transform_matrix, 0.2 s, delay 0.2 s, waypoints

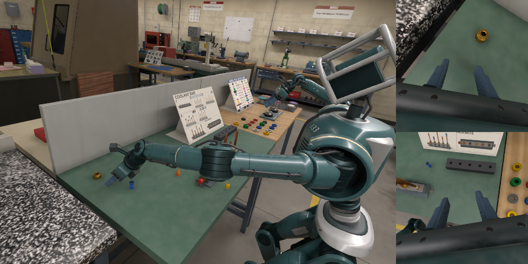R 400 -405 264, 58 21 -79, 35 -94 1, 50. L 711 428 53, 60 23 -76, 34 -94 -1, 50. Base. Camera 120 833 586, 46 -78 -42, -83 -54 10
right matrix: 0.735 0.350 0.581 0.400 0.283 -0.937 0.207 -0.405 0.617 0.012 -0.787 0.264; gripper: 0.050
left matrix: 0.720 0.341 0.605 0.711 0.254 -0.940 0.227 0.428 0.646 -0.010 -0.763 0.053; gripper: 0.050
base: 0.000 0.000 0.000

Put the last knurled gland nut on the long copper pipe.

right matrix: 0.736 0.349 0.580 0.400 0.283 -0.937 0.204 -0.404 0.615 0.014 -0.789 0.265; gripper: 0.049
left matrix: 0.719 0.341 0.605 0.711 0.254 -0.940 0.227 0.426 0.647 -0.010 -0.763 0.052
base: 0.027 0.000 0.000
